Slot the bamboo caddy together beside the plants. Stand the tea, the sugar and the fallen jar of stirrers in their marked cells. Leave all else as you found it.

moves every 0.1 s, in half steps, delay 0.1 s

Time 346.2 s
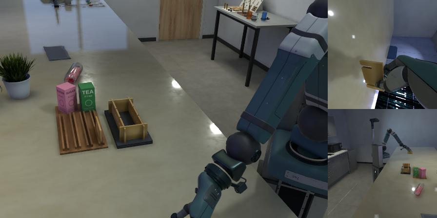C529 R512641372427568507488496401002t515539625i524555626m506556625e596538434

R502498501 B472499549
B469499555
R500500500 B466499561
R500500500 B463499568
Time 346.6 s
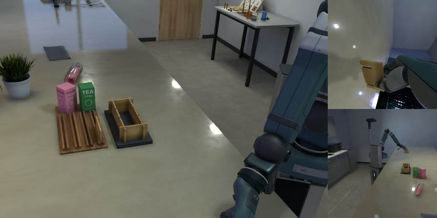C529 R534641366427568494505496400002t515539625i524555626m506556625e605537441

B461498573
B461498576
R502500501 B461498576
B462498574
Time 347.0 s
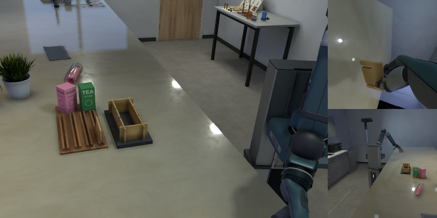C529 R564641364430568477528496404002t515539625i524555626m506556625e615538453

B464499572
B466499568
R500500497 B470499563
B473499556
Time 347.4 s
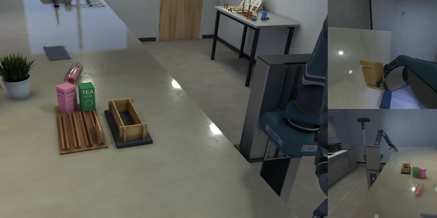C529 R591641368436568463547496412002t515539625i524555626m506556625e623537466

B478500546
R498502499 B482500536
B488500527
B493500517
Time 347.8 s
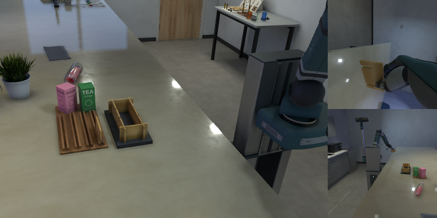C529 R607641374442568455558496419002t515539625i524555626m506556625e626538476

R498500499
R498500499500500500500 B496500503
B491500501
B484500499
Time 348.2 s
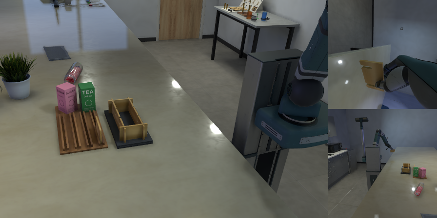C529 R608642374442567454559496420002t515539625i524555626m506556625e626538478

B479500497
B474500495
B469501493
B464501492
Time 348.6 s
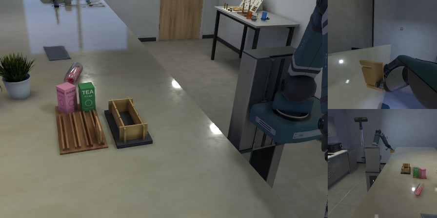C529 R603641383442567455559496419002t515539625i524555626m506556625e623538485

B459501494
B454501496
B450501494
B446501494
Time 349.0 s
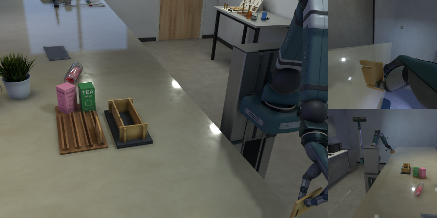C529 R592641403441567456557496418002t515539625i524555626m506556625e613538506

B442501494
Ri499495497 B438501494
B436501493
B433501493
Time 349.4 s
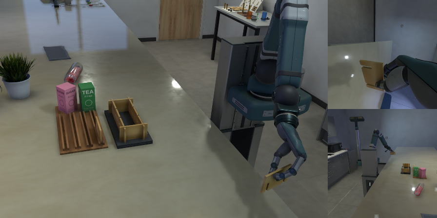C529 R582641424440567457555496417002t515539625i524555625m506556625e606538523

B430501492
B428501492
B426501492
B425500492
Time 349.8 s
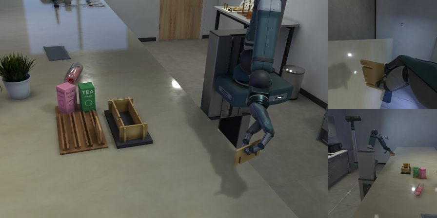C529 R566641457439567459553496415002t515539625i524555625m506556625e592538558

B424501491
B423501489
B423501490
B424500492
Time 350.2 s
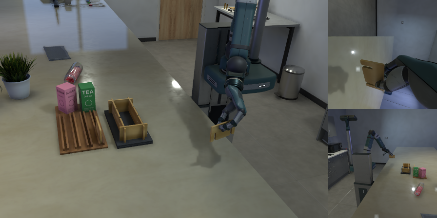C529 R552641488438567461550496414002t515539625i524555625m506556625e581538589

B424501491
B424501490
B426501491
B428500492
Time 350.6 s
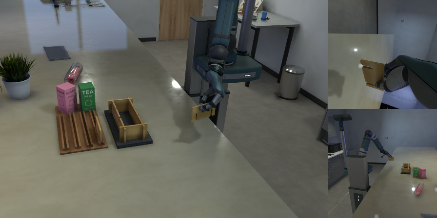C529 R541641516437567462548496413002t515539625i524555625m506556625e573538612

R501500498 B431500492
B433501491
B436501490
B439500493
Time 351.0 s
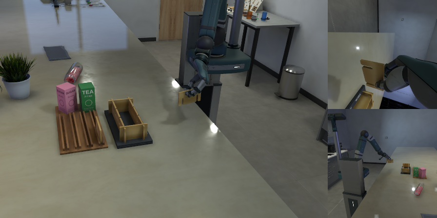C529 R529641545436567464546496411002t515539625i524555625m506556625e565538641

B443500495
B447500493
B451500492
B455500494
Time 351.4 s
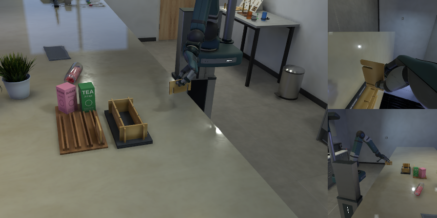C529 R522641569435567465544496410002t515539625i524555625m506556625e558538665

B459500494
B464500495
B469500495
B475500496
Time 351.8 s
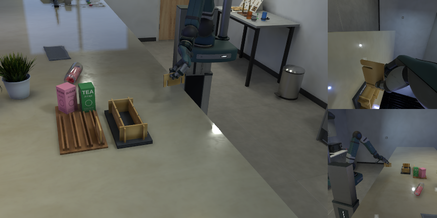C529 R516641586435567466543496410002t515539625i524555625m506556625e554538682

B480500497
Ri499496499m500495497 B486500498
B491500499
B497500499
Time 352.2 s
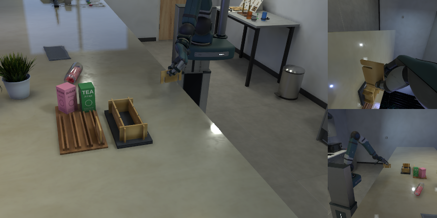C529 R513641594434567466542496409002t515539625i524555625m506556625e551538691

B501500494
B506500484
B511500470
R498500499 B515500458
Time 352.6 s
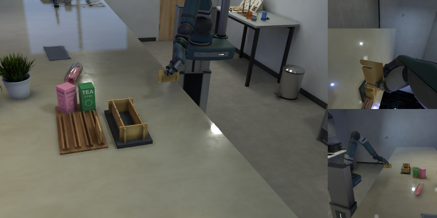C529 R507641594433567469538496408002t515539625i524555625m506555625e550538690

R497502498 B518499448
B521499439
R497500500500500500500 B524499432
Rm500497498 B527498426
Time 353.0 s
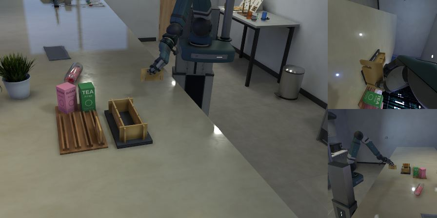C529 R485641596428567481522496403002t515539625i524555625m506555625e543538683

B528498421
B529498419
R499500502 B528498420
B528498422
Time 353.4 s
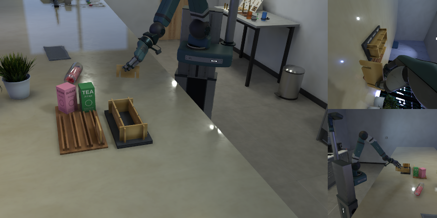C529 R456641605426567499499496400002t515539625i524556625m507556624e532538676

B526498426
B524498432
B521499440
B519499450
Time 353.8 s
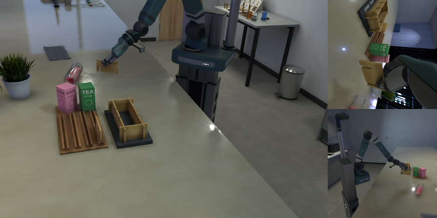C529 R432641618427567514478496402002t515539625i524556625m507556624e522538672

R502498501 B515499460
B511499470
R502498501 B506500483
R503498500
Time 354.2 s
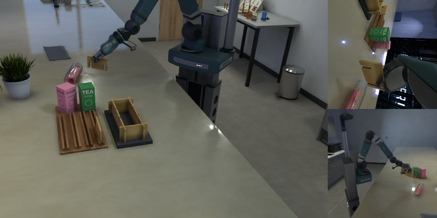C529 R423641625429567520469496405002t515539625i524556625m507556624e517537671

hold
hold
hold
R510498480500496500500
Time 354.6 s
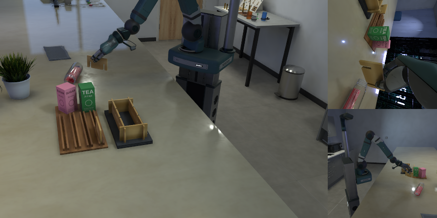C529 R423641625429567520470496405002t515539625i524556625m507556624e517537671

R523496455500490500500
R535494431500484500500
R541494416498482499500
R544494408498480499500
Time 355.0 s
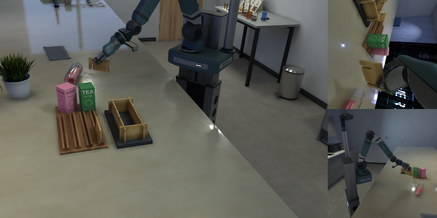C529 R428640615428567514478496403002t515539625i524556625m507556624e519537669

R546494405498478499500
R548494404498478499500
R548494404498480499500
R548494404498480499500
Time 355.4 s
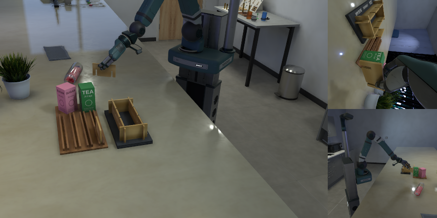C529 R437639595427568503492496400002t515539625i524556625m507556624e520538665

R549494405498480499500
R549494405498480499500
R548494404498482499500
R548494404500482497500
